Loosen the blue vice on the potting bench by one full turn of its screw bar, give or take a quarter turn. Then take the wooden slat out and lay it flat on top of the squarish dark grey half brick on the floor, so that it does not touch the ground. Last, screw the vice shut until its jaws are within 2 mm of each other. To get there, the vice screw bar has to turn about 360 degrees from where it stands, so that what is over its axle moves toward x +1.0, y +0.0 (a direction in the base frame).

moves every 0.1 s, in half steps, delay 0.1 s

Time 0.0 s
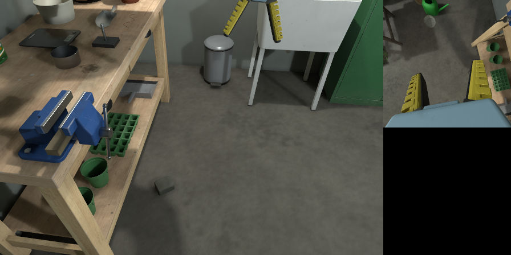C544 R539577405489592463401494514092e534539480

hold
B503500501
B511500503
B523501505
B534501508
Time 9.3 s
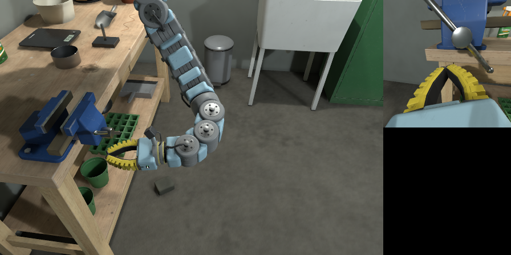C544 R443646369400503495495476597000e504628428

hold
R503506511500498497500
R509516535
R513520562503498497500
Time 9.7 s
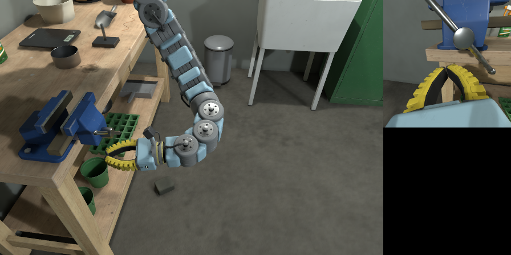C544 R444649374400505494493475597002e506630433

R512506567
R508490565
R508476562499502501500
R508468557
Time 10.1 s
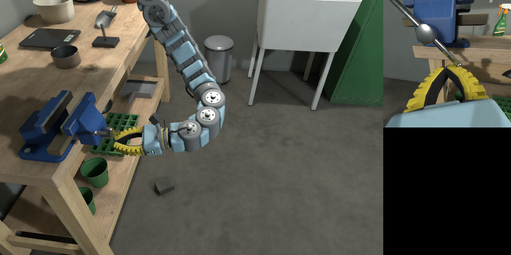C544 R446647389400506493492475596001e509632449

R511458551
R508444537
R505438526
R504434513
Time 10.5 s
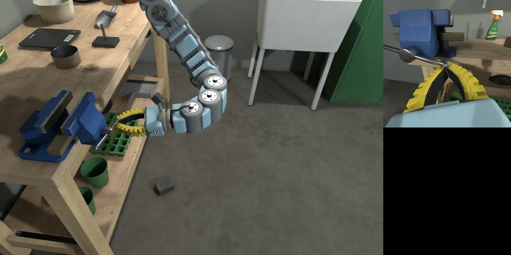C544 R447636398400506494492475596002e512629459

R503432500
R499436487
R498442472
R506456469
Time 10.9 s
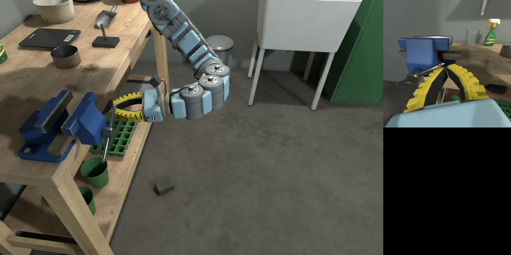C544 R447623395400506494492475596002e514624456

R524478482
R541498499
R549504511
R541500508
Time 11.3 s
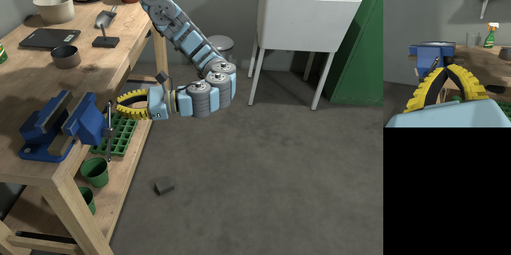C544 R453620394400506494493475597002e517623454

R520498503
hold
hold
hold
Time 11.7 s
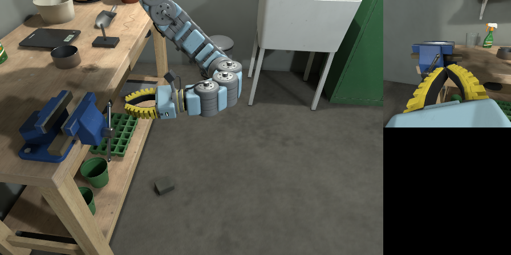C544 R457620394400505494493475597002e519622455

B498500500
B490501500
B480502499
B469503499
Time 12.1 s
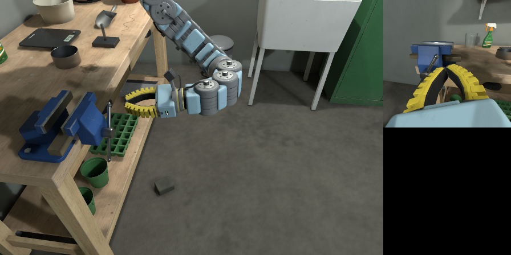C544 R458620398400506494493475597002e520622459

B459504499
B451505498
B444506498
B439506498
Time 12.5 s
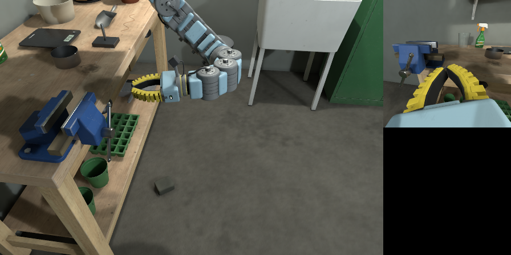C544 R459620419400506495494475597002e522622479

B436506498
B435507498
B434507498
B436506498
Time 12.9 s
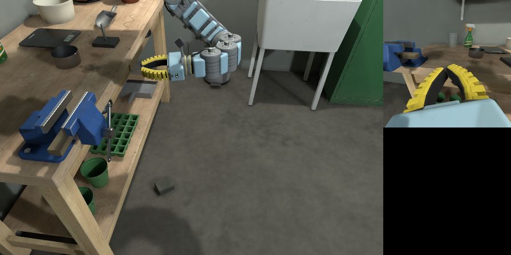C544 R463620448400506495494475597002e526622507

B439505498
B445505498
B451505498
B460504499
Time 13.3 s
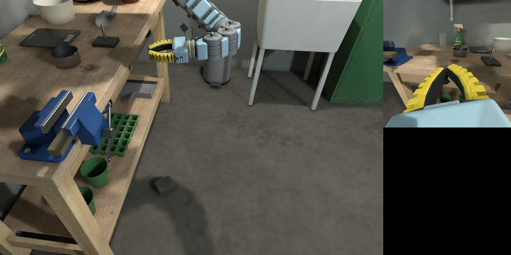C544 R465620473400506496494475597002e528622532

B469502499
B479501499
B489501500
hold
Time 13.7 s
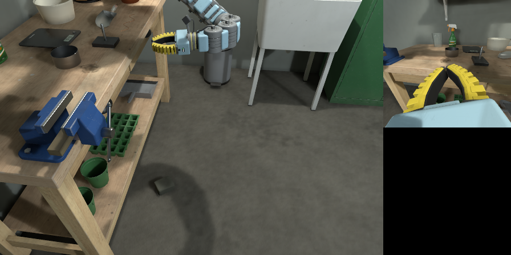C544 R466620483400506496495475597002e529622542

hold
hold
hold
R497500494497500500500
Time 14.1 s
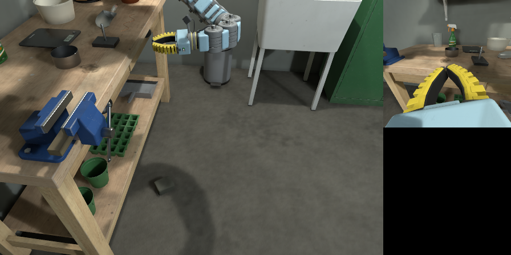C544 R466620482400505496495475597002e529622542

R478500460486504494500
R458500426475510488500
R450496409466512485500
R453500415466510483500
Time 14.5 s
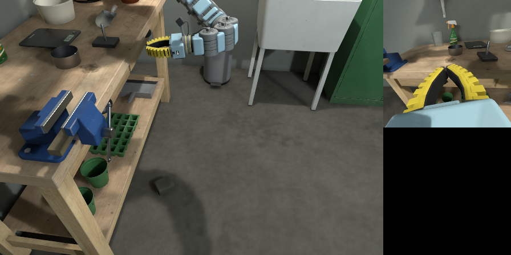C544 R459620469401512501500492600002e525620525

R457502422468510481500
R457498425468510481500
R463498427469510480500
R465500433471510478505
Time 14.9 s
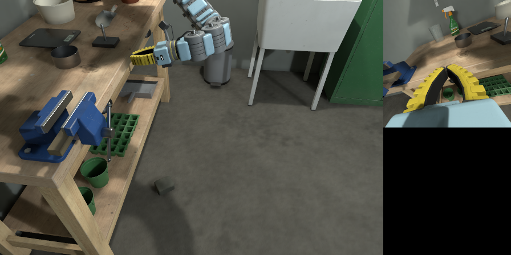C544 R450619455403524505508513599002e519614510

R468500436472510477500
R468498442471510476507
R471496444471510476500
R474498447472510477504
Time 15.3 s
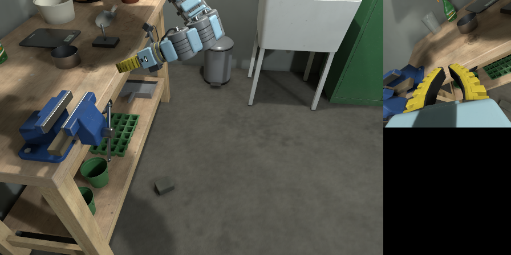C544 R443619440410543507523534591012e510602491

R474496450473510476500
R475496454473512476506
R476496459472514474500
R481494460472512474505
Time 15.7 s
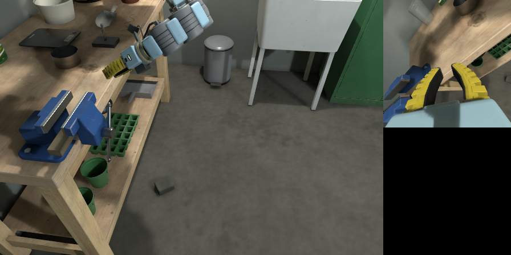C544 R437618429420560504539546580024e501592481

R481494463475512474500
R483496466476514473505
R483492469475514474500
R483492472475514474506
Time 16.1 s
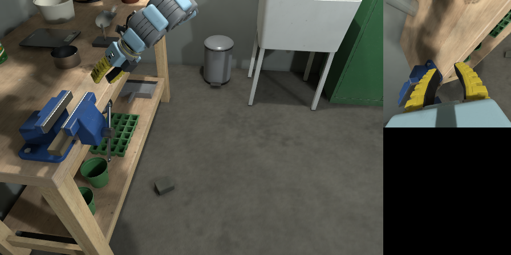C544 R433617421433574499556551566036e491584475

R486496474478516474500
R486494474478516474505
R490492479476516473500
R490492481476516473506
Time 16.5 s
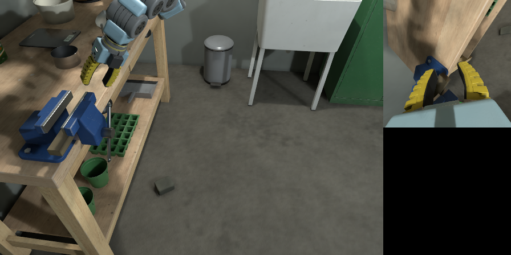C544 R431615416446584494571549551049e483579472

R490492481478518474500
R492492483478518474506
R493492484479518473500e455480505
R493492487479518473500e455474514
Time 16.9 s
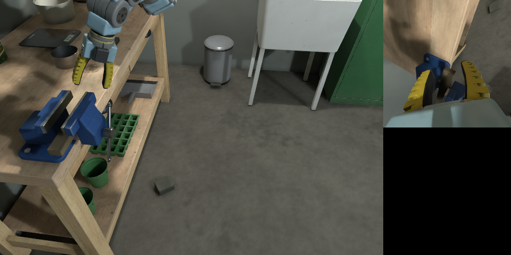C544 R429614413462591485585541533062e474575472

R492490489478518474500e459480515
R494490491479520476500e466484519
R497490491479520476500
R496490493478520474503
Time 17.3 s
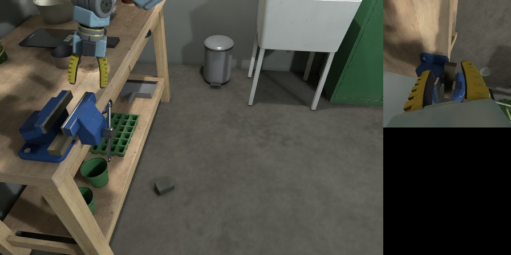C544 R428612410477594475595527514062e465570475

R499490493478520474500
R497490494481520474500
R500492497482522476500
R500492500482520479500
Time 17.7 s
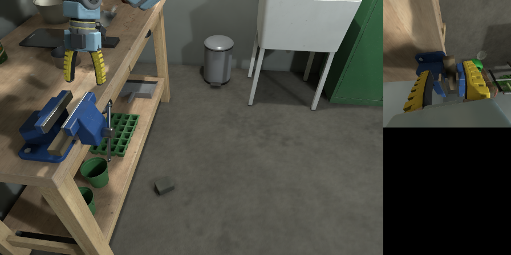C544 R427609409491592461600507493066e460572479

R500496500489512486500
hold
hold
hold
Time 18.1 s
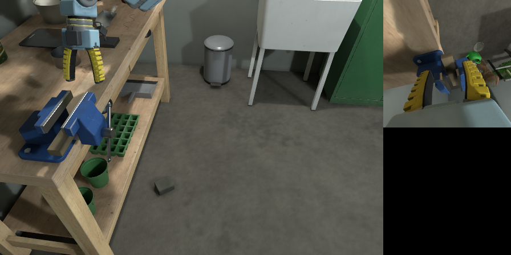C544 R427609409495590457599500487066e459572480

R499532484500500500494
R498560469
R495560472
R496544479
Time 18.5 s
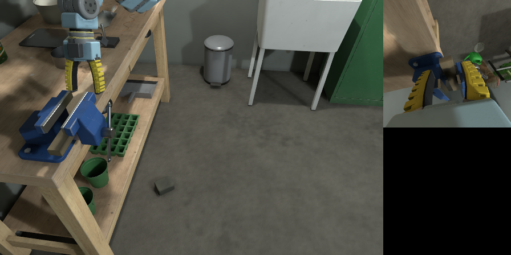C544 R427618404495591458599500487061e455576480

R499530487
R499522490
hold
R499502499
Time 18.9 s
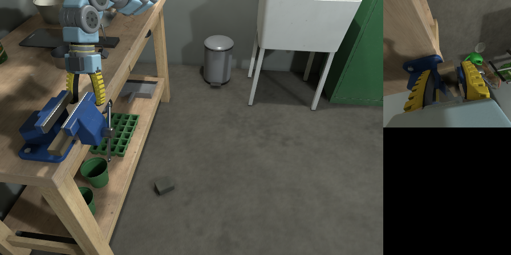C544 R426623402495590458599500487061e453579480

R503500500500500500460
R500500500500500500460
R500500500500500500460
R500500500500500500460
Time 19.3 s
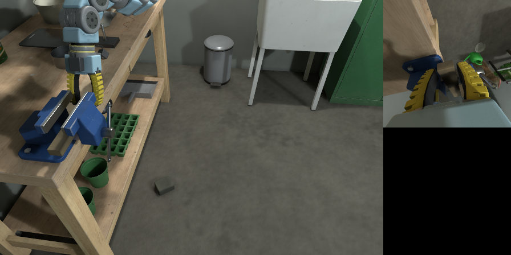C544 R426623402495590457599500487033e453579480

R500500500500500500490
R500502500500500500490
R500502500500500500490
R500500500500500500490
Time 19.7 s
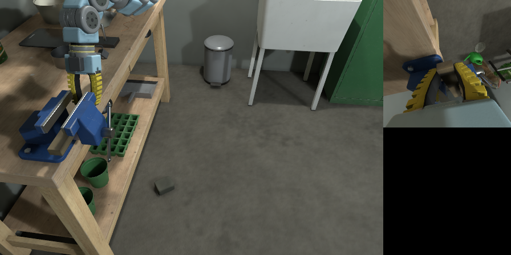C544 R427623402495590457599500487031e453579480

R500500500500500500490
R500500500500500500490
R500500500500500500490
hold
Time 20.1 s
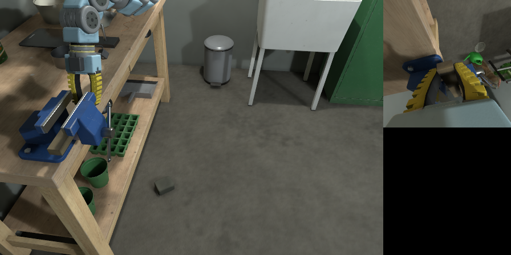C544 R427623402495590457599500487031e453579480

hold
R500494511
R500488525
R504490547
R509496567
R515504584501500501500
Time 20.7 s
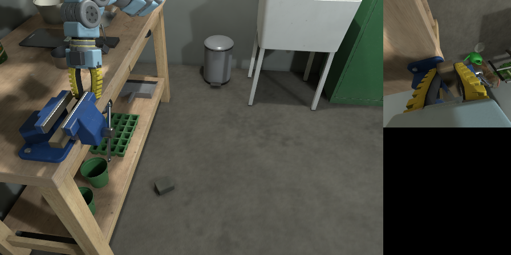C544 R427621409495590456599499488031e461581484

R514504589
R514504592
R513504594e567482535
R513504599e566480536
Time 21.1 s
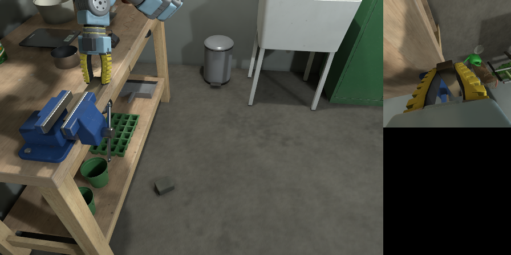C544 R429621429494589456599500487031e476583492

R516502602e560482536
R531520587507504504500e567498535
R555540553511506509500e580518536
R570558535514508511500e583540542
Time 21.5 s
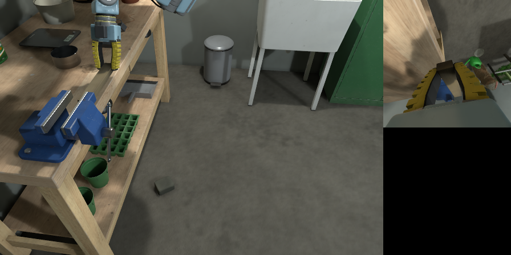C544 R435624448492590458599502486031e491583501

R573570529514508511500e580550550
R570574532511508511500e576546557
R565574535510508510500
R557578542508508509500e552554567
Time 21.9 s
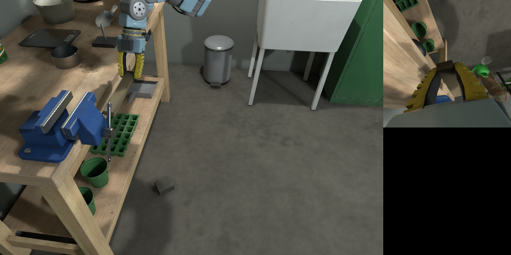C544 R450639455482593468597512480031e507593512

R550578546506508506500e539558571
R545580551504508504500
R542580554506508503500
R538582556506508503500e523540567
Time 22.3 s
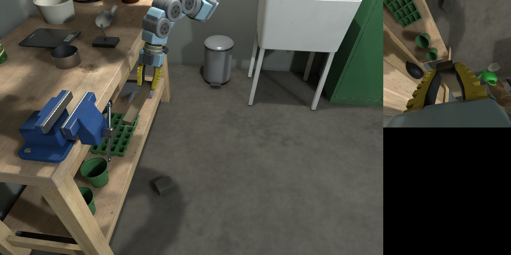C544 R461657466476593473595517475031e515604527

R532580558504506501500
R529582561503506500500e509544572
R526582561501506499500e503544569
R520582564501506499500e506534564
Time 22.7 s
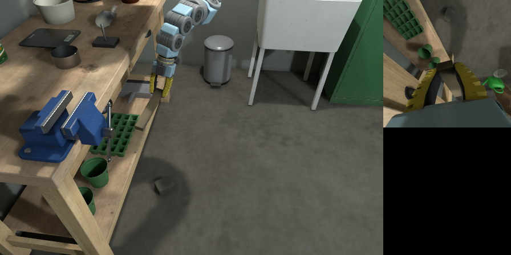C544 R468675479474594478594519470031e517614542

R518578564500506497500
R516578568501506496500
R513578568501506496500
R510580568500506497500
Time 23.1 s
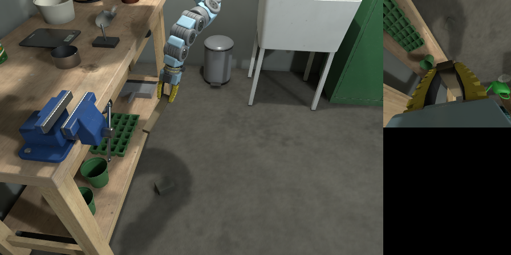C544 R472693493475595481593517466031e518620554

R508578568500506497500
R508576571500504494500
R506576569500504494500
R502576571499506496500
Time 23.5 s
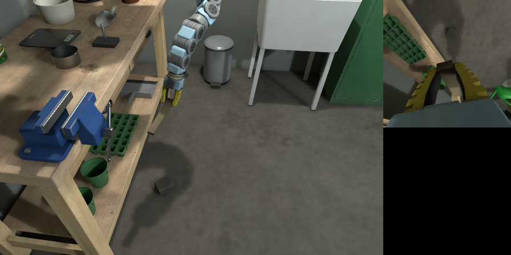C544 R473711508477596482592514463031e517627565

R502576571499506493500
R502576571499504493500
R498574569499504493500
R499574574499504493500
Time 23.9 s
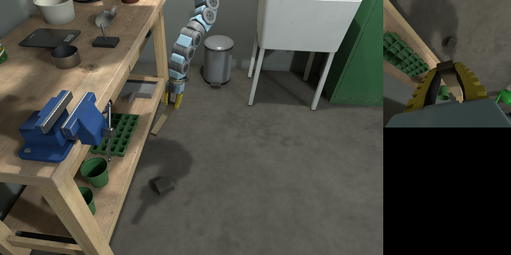C544 R473728524481596482591510459031e512637577

R498576575499504493500
R496574573499504493500
R493572573499504493500
R493572573499504490500
